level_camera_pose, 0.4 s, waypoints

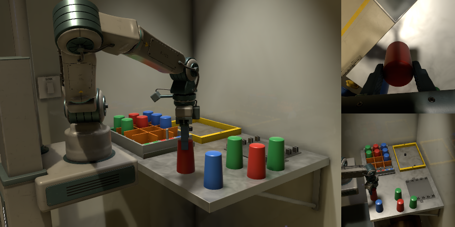R 36 301 966, 0 100 0, 9 0 100, 47. Base. Camera 413, -1 21 98, 100 3 0
R509575492500600500509500600047 B500500500

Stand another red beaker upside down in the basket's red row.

R507557498500600500509500600044
